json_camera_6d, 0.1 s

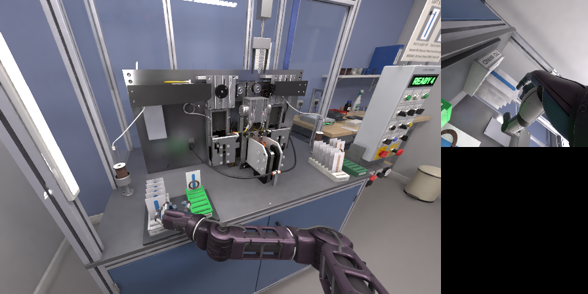R -153 184 496, -35 -38 86, -94 15 -32, 35, tips 13 7 94, 13 72 95, 5 37 62, -8 33 55, -18 33 50. Base. Head -20 26. Camera 496, 0 -90 -44
{"arm": {"position": [-0.153, 0.184, 0.496], "rotation": [0.011, 0.914, 0.405, -0.936, 0.152, -0.318], "gripper": 0.035, "thumb": [0.013, 0.007, 0.094], "index": [0.013, 0.072, 0.095], "middle": [0.005, 0.037, 0.062], "ring": [-0.008, 0.033, 0.055], "little": [-0.018, 0.033, 0.050]}, "base": [0.000, 0.000, 0.000], "head": [-0.350, 0.449]}

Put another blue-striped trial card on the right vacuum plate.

{"arm": {"position": [-0.194, 0.199, 0.491], "rotation": [0.028, 0.925, 0.380, -0.936, 0.158, -0.316], "gripper": 0.036, "thumb": [0.013, 0.007, 0.094], "index": [0.013, 0.072, 0.095], "middle": [0.005, 0.037, 0.062], "ring": [-0.008, 0.033, 0.055], "little": [-0.018, 0.033, 0.050]}, "base": [0.000, 0.000, 0.000], "head": [-0.349, 0.449]}
